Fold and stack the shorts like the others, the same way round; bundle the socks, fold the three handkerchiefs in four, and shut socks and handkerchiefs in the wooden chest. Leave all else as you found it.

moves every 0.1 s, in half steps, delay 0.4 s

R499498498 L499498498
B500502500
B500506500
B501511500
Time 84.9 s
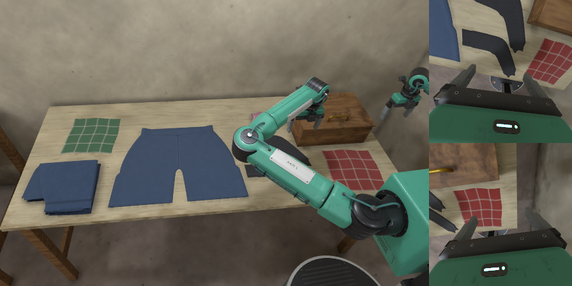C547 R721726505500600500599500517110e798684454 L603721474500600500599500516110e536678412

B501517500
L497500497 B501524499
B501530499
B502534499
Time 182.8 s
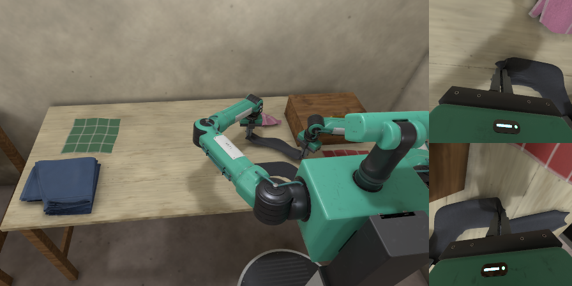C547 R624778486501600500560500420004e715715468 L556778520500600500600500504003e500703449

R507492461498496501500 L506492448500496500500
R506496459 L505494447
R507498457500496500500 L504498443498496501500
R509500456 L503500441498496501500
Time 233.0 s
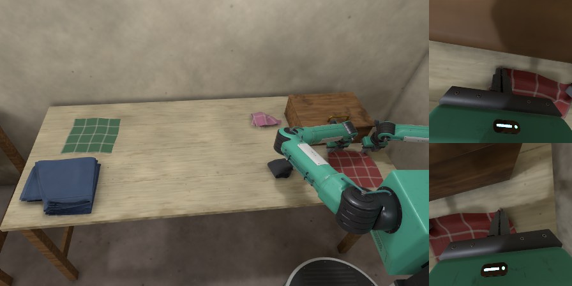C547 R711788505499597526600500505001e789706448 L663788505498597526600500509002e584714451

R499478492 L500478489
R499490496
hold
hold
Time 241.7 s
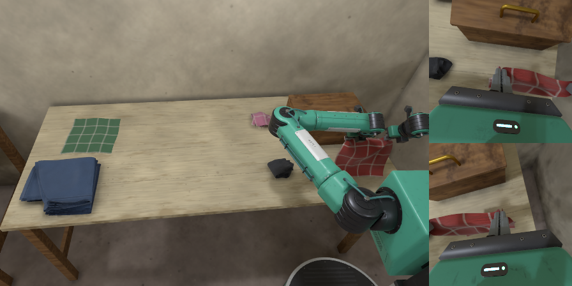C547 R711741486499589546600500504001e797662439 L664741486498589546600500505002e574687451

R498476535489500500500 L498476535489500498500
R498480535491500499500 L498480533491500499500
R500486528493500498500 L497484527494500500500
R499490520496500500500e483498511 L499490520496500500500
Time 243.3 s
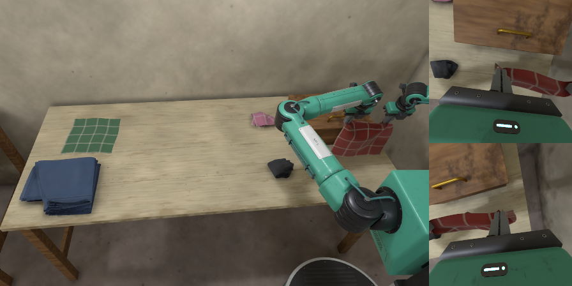C547 R711731499499596527600500504001e792659442 L664731499499596526600500505002e578683452

R500538451e503510501 L500538451
R500536449e504512500 L500538449498500501500
R500538451e503518503 L500536451
R503534456 L501534457
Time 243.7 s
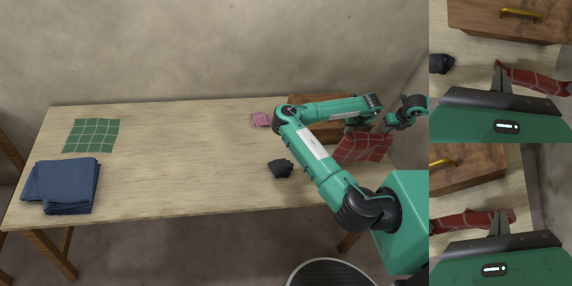C547 R711740489499597526600500504001e795661441 L664740489499596526600500505002e575688451

R502532461 L500532461
R501532463 L501532463
R500530466 L500528466
R499528468499500498500 L500528468
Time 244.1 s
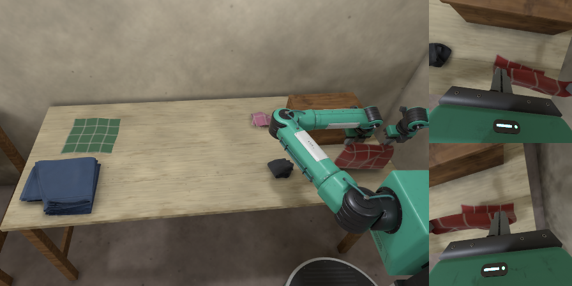C547 R711747480499597526600500504001e796663441 L664747480498597526600500505002e575691451

R500526472 L500528472
R499526475 L501526474
R500524477 L500522477
R500520478 L500520478
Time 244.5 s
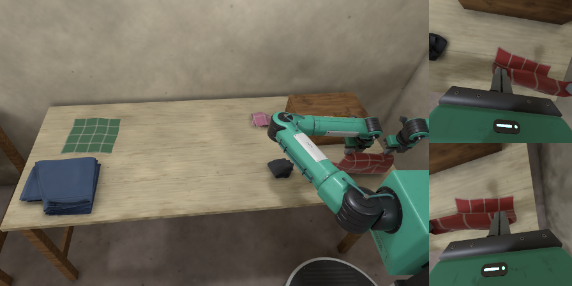C547 R712755471499597526600500504001e797668441 L665755472498597526600500505002e574696450

R499510487 L499512487
hold
hold
hold
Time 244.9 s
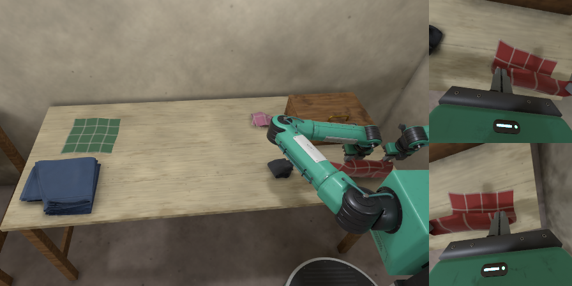C547 R712761466499597525600500504001e797671442 L665761466498597526600500505002e574699450

hold
hold
R500508500500502500500 L500508504500502500500
R501520504500504500500 L502518510500504500500
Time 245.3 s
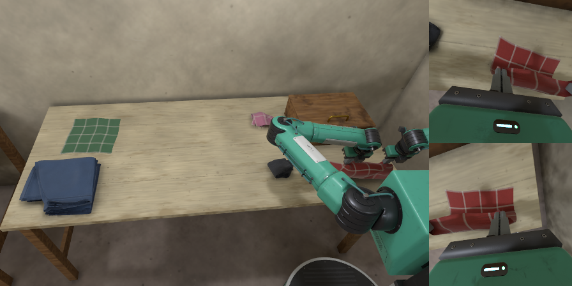C547 R712762465499597525600500504001e797671442 L665762466498597525600500505002e574700450

R502524506500504500500 L501524513500506500500
R503522507500504500500e494510507 L501524513499506498500
R503522507500504500500e494510507 L501524515499504498500
R501524508500504500500e492514507 L501522515500504500500
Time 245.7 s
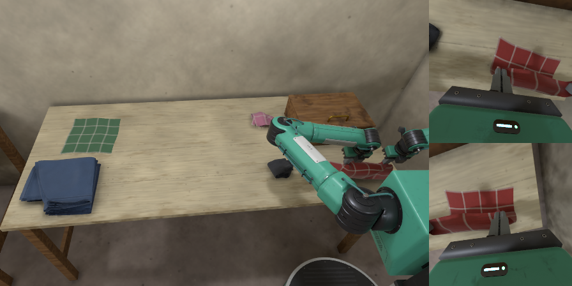C547 R712764466500597525600500502001e797673443 L665764467499597525600500504002e575701450

R501524508 L503522514500506500500
R502522510498502501500 L502524516
R502522512498504501500 L503524518498504501500
R502526512 L503524518498504501500
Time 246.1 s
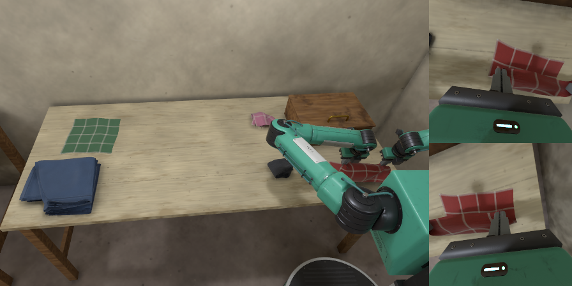C547 R713769468500597525600500500001e796675444 L665769470500597525600500501002e574703450

R503526514500502500500 L503524518499504498500
R503526514497504499500 L503526518499504498500
R503524514 L502526521498504501500
R502524516498502501500 L503526520498504501500
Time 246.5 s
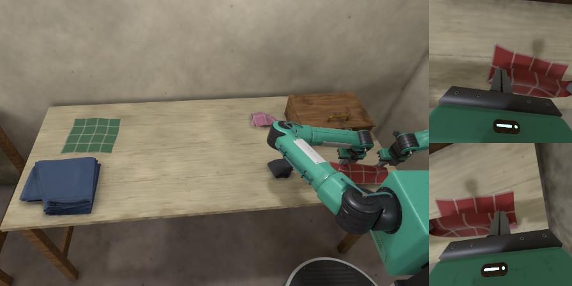C547 R713774470500597524600500497001e795678445 L666774474500597524600500497002e576705450

R503526520498504501500 L504526522498504501500
R503528520 L502526523500504500500
R503526520500502500500 L503526525499504498500
R503524518500502500500 L502526523497504499500
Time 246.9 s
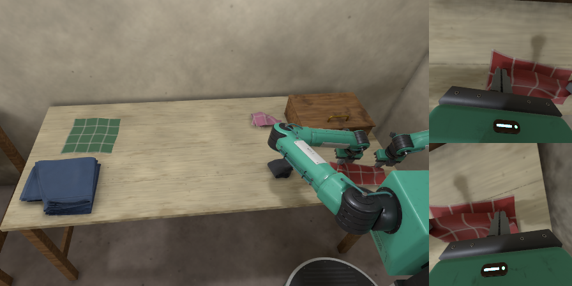C547 R714781475501597522600500495001e793682447 L667781479501598522600500494002e578709450

R501514513 L502516512
hold
R499498498
hold
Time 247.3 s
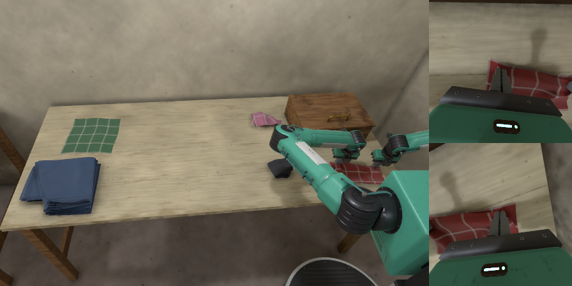C547 R714787479501598521600500494001e792685447 L667787484502598521600500492002e579711450

L498498501
R501500497498500501510 L498498501500500500510
R504500499498500501508 L496498500500500500508
R506498498500502500518 L493500498500500500508
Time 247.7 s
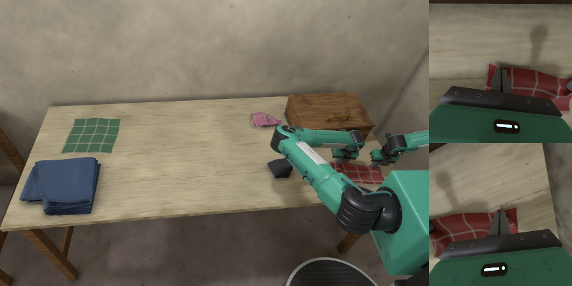C547 R715788480501598521600500493001e791687448 L668788485502598520600500491002e580712450

R507498497 L491500499
R509498496500500500528 L489500500502500499519
R510498498 L487498501
R512498498500500500503e503496497 L487498499500500500503
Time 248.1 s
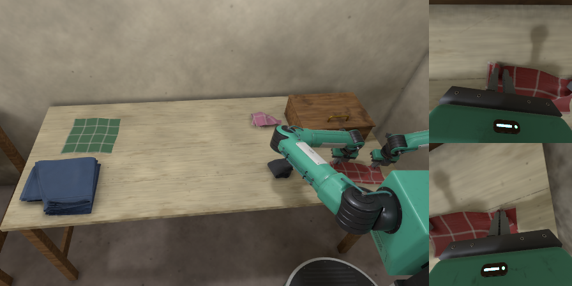C547 R715788480501598521600500493001e792687448 L667788486502598520600500491011e580712450

R516492496e507490495 L484492498
R518486495 L482486498
R519478495 L482478498
R518480491500500500504 L478478493500500500503
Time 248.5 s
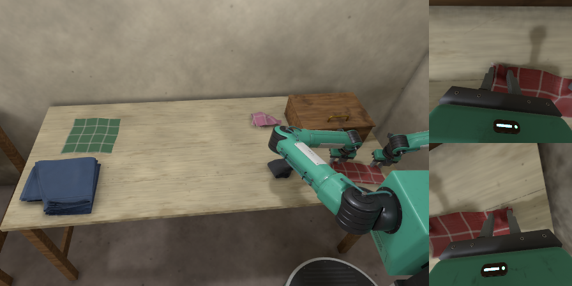C547 R717788480501598520600500493032e793687447 L665788486502598521600500491033e578712450

R510474492498500501500 L474470493496500495500
R504476488492500501500 L470470490491502488500
R501476487490500502500 L465468488490502485500
R501476487491500504503 L461466481490502485500
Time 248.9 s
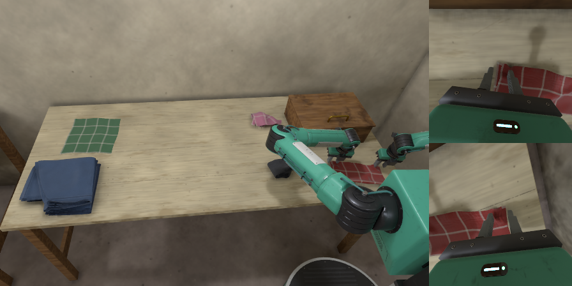C547 R721785479501598521600500493036e797684444 L661785486502598521600500491036e575710449

R501476485491500504500 L457464478491502486500
R501476485493502503500 L454460475489502487503
R502476484493502503500 L449456472488502485500
R502476484491500504504 L443456468488502485500
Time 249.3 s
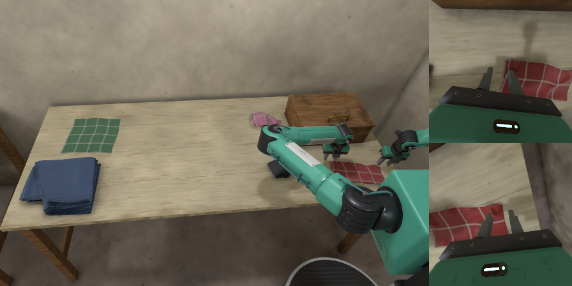C547 R723780477500599515600501493039e800681442 L654779483511598515599491490036e566707444

R502474482491500504500 L439452463491502486500
R501474480491500504500 L434448463491502486500
R501474480491500504500 L429446461488502485500
R502476482492500501500 L431448460489500487500
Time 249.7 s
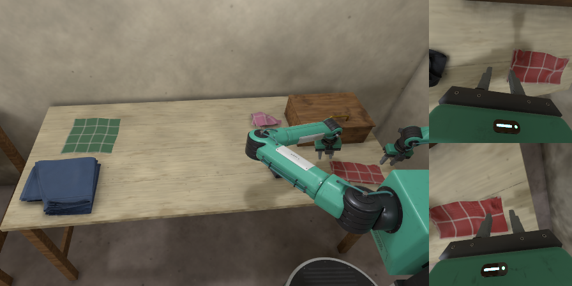C547 R723775474497600508600504492043e803679439 L643769477523597506597478490039e548703433

R502484489494500500500 L458466473493500492500
L486486490
hold
hold
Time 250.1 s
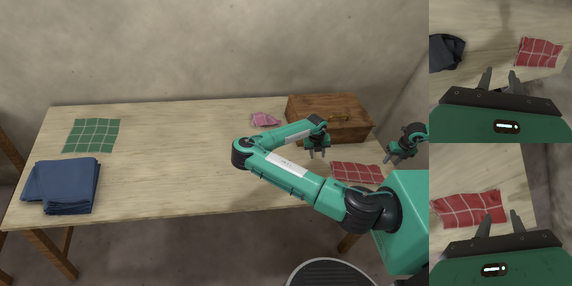C547 R724770470495600502600505491043e805677437 L628758469533594498594467491039e534699418

hold
hold
hold
R500498496
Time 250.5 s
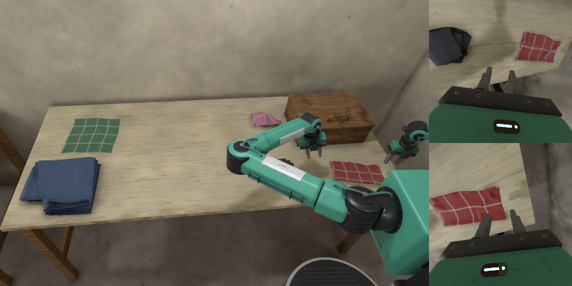C547 R724769470495600500599505491043e806677437 L626756468534594497594466492039e533699416

hold
hold
hold
R494516500e487502511 L477496491501500497500
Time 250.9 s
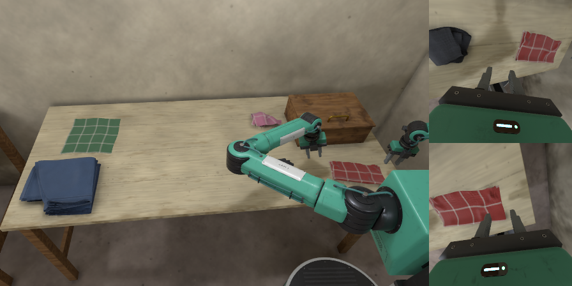C547 R724769469495600500599505491043e805677437 L626756468534594497594466492039e533699416

R490536502 L454494486500498494500
R487540501501500497500 L443492481500496494500
R489538500 L444492483500496494500
R492536501 L446492482500496494500
R494534502 L446492482500496494500
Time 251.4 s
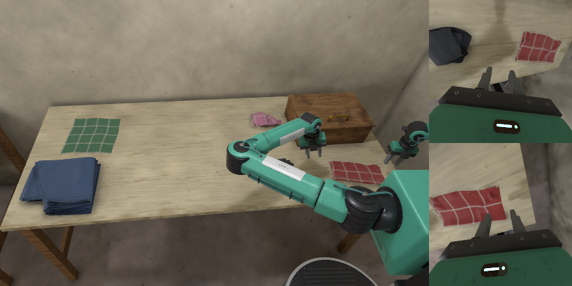C547 R723770469495600500599505491043e805677437 L625756467534594497593465492039e531699414

R496530500 L447492484500498494500
R497530497499500498500 L447492484500498494500
R500526500 L446492482500496494500
R502524499 L446492482500496494500
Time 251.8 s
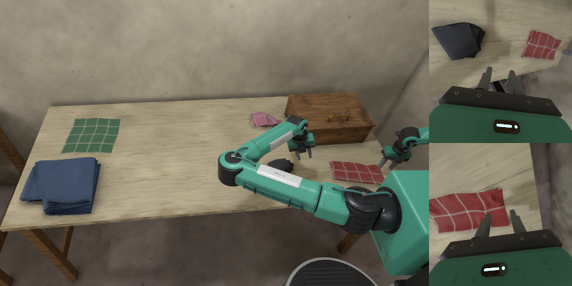C547 R721780470496600500600504491043e800682442 L611755463540592498591460495039e523698398

R501522497 L449492483500496494500
R501520497 L449492483500496494500
R502516499 L446492482500498494500
R502514499e493506505 L450492483500498494500
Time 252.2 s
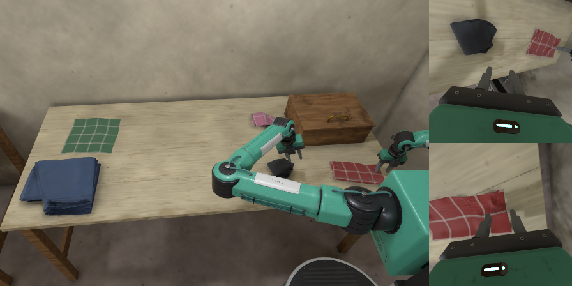C547 R720786470497600500600503491043e798685443 L601753460544590499590456497039e519696389

R501508497e493500505 L470494490
hold
L502498499
hold
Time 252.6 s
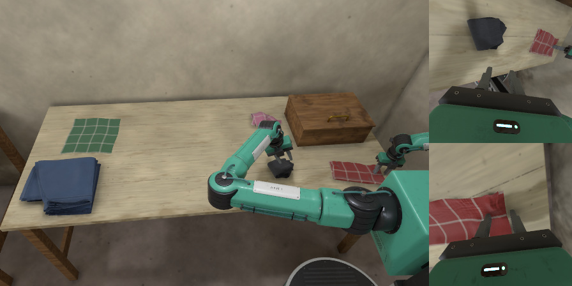C547 R720791470497600500600503491043e797688444 L588752456549587500587451499039e516694375

L501498497
hold
hold
L504498499
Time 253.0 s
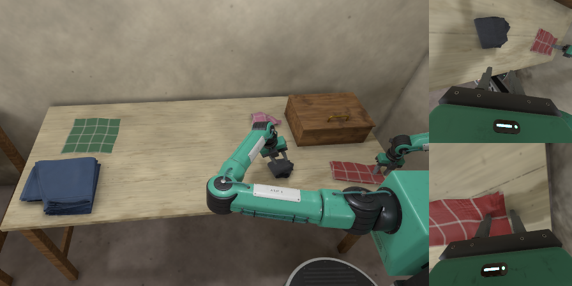C547 R720791470497600500600503491043e797687444 L585752455550586500586450500039e516693374

hold
hold
hold
R497502499501500502493
R496502500501500502487
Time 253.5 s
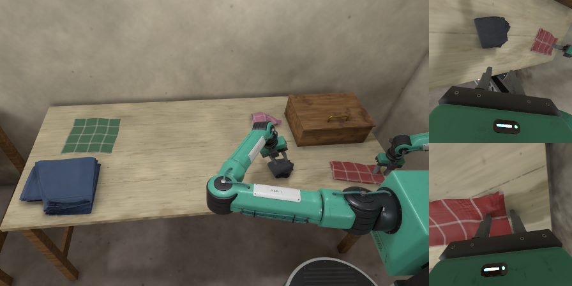C547 R720791470497600500600503491043e797687444 L585752455550587500587450500039e516693374

R493502498500500500500
R493502498500500500494
R493502498
R495502498500500500494
R495502498
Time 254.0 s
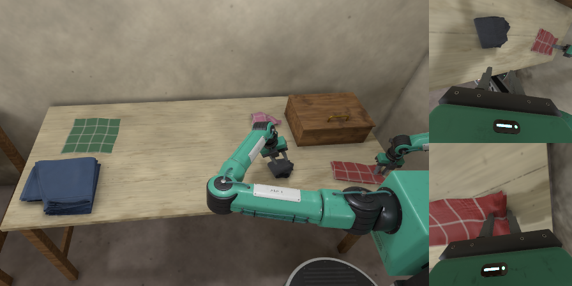C547 R719791470496600500600504491030e797687445 L585752455550587500587450500039e516693374

R497504499500500500494
R497504499
R497504499500500500495
R496504500
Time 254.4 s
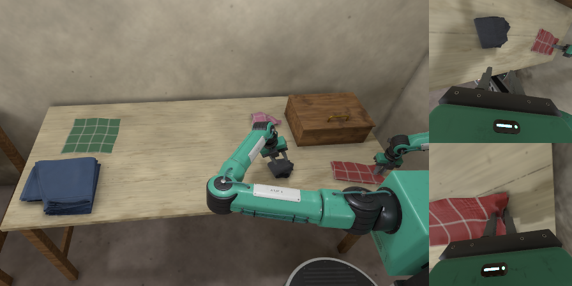C547 R718791471496600500600504491018e795688445 L585752455550587500587450500039e516693374

R497504497
R497504497
R497502499
R499496498
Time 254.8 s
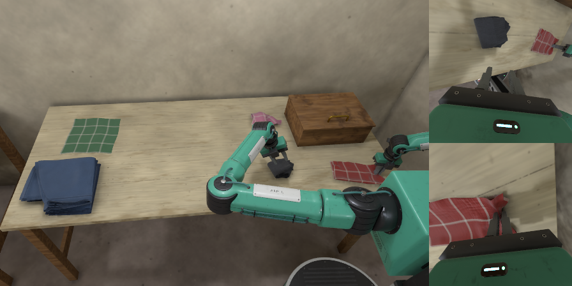C547 R716791471496600500600504491007e794688446 L585751455550587500587450500039e516693374

R499488498
R497480499500500500495
R493474498 L501498497
R490472497
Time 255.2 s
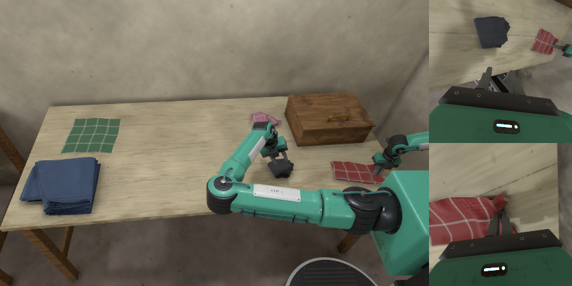C547 R716791471496600500600504491006e794688446 L585752455550587500587450500039e516693374

R487468499
R484464502
R484464502
R489478500
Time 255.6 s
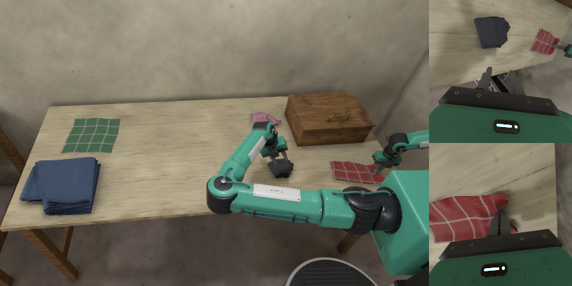C547 R715788471497600500600503491003e794686446 L585752455550587500587450500039e516693374

hold
hold
hold
hold
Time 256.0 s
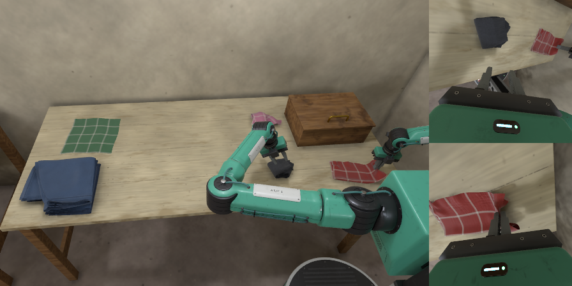C547 R711780471497600500600503491003e792682447 L585752455550587500587450500039e516693374

hold
R504500499
hold
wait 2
R491484499499500492500
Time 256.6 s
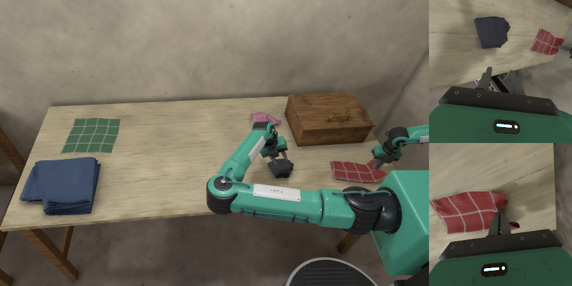C547 R711780471497600500600503491003e792682447 L585752455550587500587450500039e516693374

R483470500499500485500e455472523
R475464501499500481500
R474468499499500481500
R472474500499500481500
R473480502497500482500
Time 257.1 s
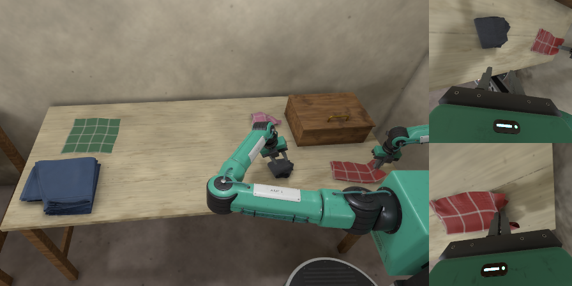C547 R710779471499600500600501491003e791682448 L585752455550587500587450500039e516693374

R469484503498500477500
R467488502498500473500
R464490501498500473500
R462490502498500473500
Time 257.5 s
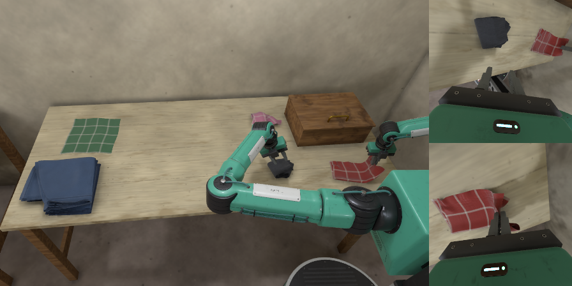C547 R704772472515599499599485491003e775675455 L585752455550587500587450500039e516693374

R462492502498500473500
R464494501498500473500
R466496500499500475500
R466502500497500475500
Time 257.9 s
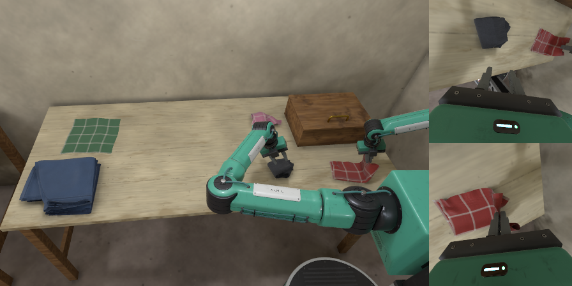C547 R697770473531595497595469492003e761674459 L585752455550587500587450500039e516693374

R468508501498500477500
R470514501498500477500
R471518503498500477500
R472524500500500477500
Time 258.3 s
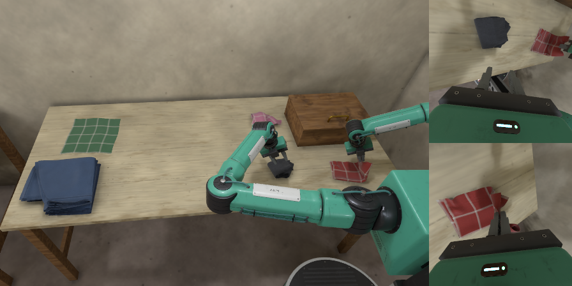C547 R689769473549587496587451492003e742675461 L585752455550587500587450500039e516693374

R472528500500500477500
R475528501498498479500
R485518499499498487500
hold
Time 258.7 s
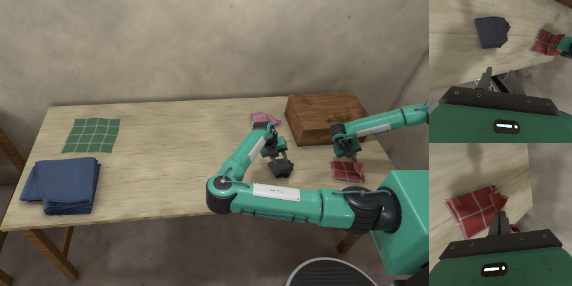C547 R681773474565575494575434493003e720683460 L585752455550587500587450500039e516693374

hold
hold
hold
hold
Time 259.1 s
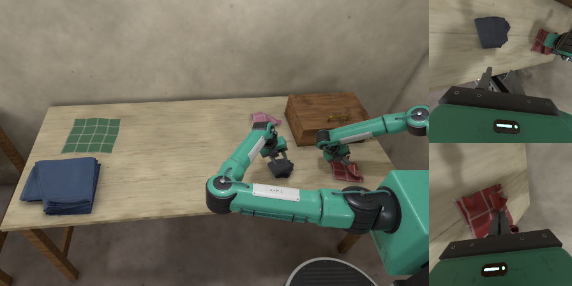C547 R676778474574567493566425494003e711689458 L585752455550587500587450500039e516693374

R496506500500500494500
R489516500499500487500
R487518499498500484500
R487516499498500484500
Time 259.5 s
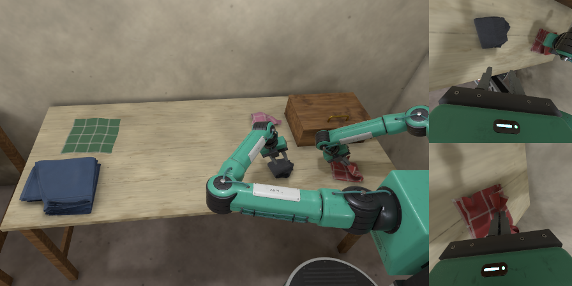C547 R676778474574567494567426494003e711689458 L585752455550587500587450500039e516693374

R489512500498500484500
R493508498500500483500
R495504498500500483500
R497500499499500485510
